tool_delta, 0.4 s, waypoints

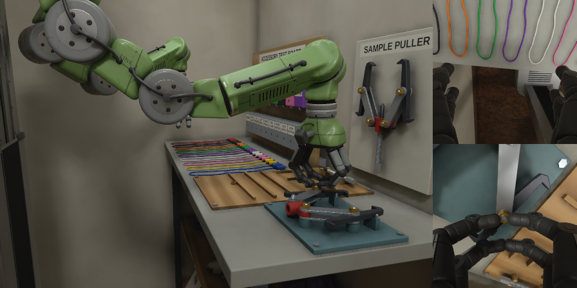R 218 217 672, 5 100 5, -74 0 67, 7, tips 18 -12 130, 18 11 131, -18 6 129, -18 -6 130. L -137 140 1200, 0 100 0, 31 0 -95, 126, tips 18 74 147, 18 -74 147, -18 -74 147, -18 74 147. Base. Camera 259, 0 18 98, 100 1 0

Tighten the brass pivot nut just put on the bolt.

R503490500504500567493t500506497i500488494m500492495r500508495 L500500500 B500500500
